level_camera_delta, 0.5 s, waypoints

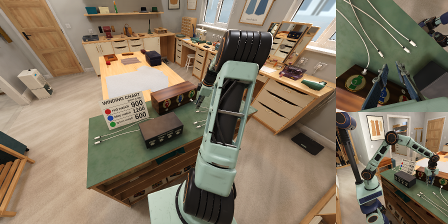R 216 527 615, -11 99 11, -21 9 -97, 28. Camera 1558, 0 70 71, 100 0 0

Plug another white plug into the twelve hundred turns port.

R503530410492442496500
